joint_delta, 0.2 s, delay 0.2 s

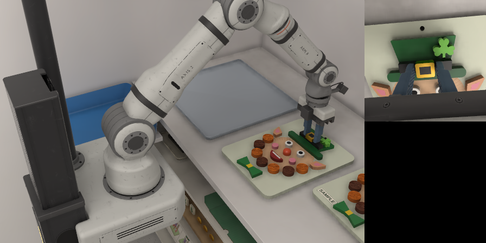R joints 4 42 96 0 42 -6, 633 -39 890, 1 0 -100, 3 -100 0, 35. Torso joints 521. Base. Camera -240 -937 1808, 35 73 -58, 89 -45 -3

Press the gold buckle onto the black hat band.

R500469499500533500500 B500500500
